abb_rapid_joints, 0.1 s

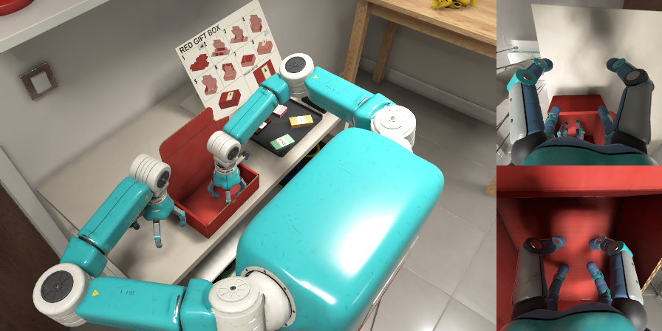R joints 85 31 -90 101 84 -73 -48, 389 -57 896, 0 0 -100, -72 70 0, 47, tips 0 -35 123, 28 0 124, 0 26 123, -33 0 124. L joints 72 51 -61 116 -98 98 125, 405 182 1000, 6 6 -100, 68 73 9, 100, tips 0 57 123, 56 0 123, 0 -56 123, -56 0 123. Torso joints 483. Base. Camera -148 447 1901, 43 -48 -76, -76 -65 -2
T_ROB_R: MoveAbsJ [84.5,30.8,-90.1,101.5,84.4,-72.5,-47.7], vmax, fine, tool0;
T_ROB_R: g_MoveTo 47.4;
T_ROB_R: Set_thumb [0.0,-34.5,123.1];
T_ROB_R: Set_index [28.1,0.0,123.7];
T_ROB_R: Set_middle [0.0,26.2,122.5];
T_ROB_R: Set_ring [-33.0,0.0,123.6];
T_ROB_L: MoveAbsJ [71.7,50.8,-61.4,116.3,-97.7,98.4,124.9], vmax, fine, tool0;
T_ROB_L: g_MoveTo 99.9;
T_ROB_L: Set_thumb [0.0,57.3,122.9];
T_ROB_L: Set_index [56.1,0.0,123.4];
T_ROB_L: Set_middle [0.0,-56.0,123.4];
T_ROB_L: Set_ring [-56.0,0.0,123.1];
Set_torso [482.8];
Set_base [0.0,0.0,0.0];

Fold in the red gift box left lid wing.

T_ROB_R: MoveAbsJ [83.6,30.5,-90.7,101.0,83.3,-71.5,-47.8], vmax, fine, tool0;
T_ROB_R: g_MoveTo 47.2;
T_ROB_R: Set_thumb [0.0,-33.9,123.4];
T_ROB_R: Set_index [25.9,0.0,124.3];
T_ROB_R: Set_middle [0.0,26.8,122.5];
T_ROB_R: Set_ring [-35.5,0.0,124.7];
T_ROB_L: MoveAbsJ [69.6,52.1,-59.1,106.3,-93.7,95.2,113.0], vmax, fine, tool0;
T_ROB_L: g_MoveTo 92.4;
T_ROB_L: Set_thumb [0.0,52.3,122.9];
T_ROB_L: Set_index [52.1,0.0,123.4];
T_ROB_L: Set_middle [0.0,-52.0,123.4];
T_ROB_L: Set_ring [-52.0,0.0,123.1];
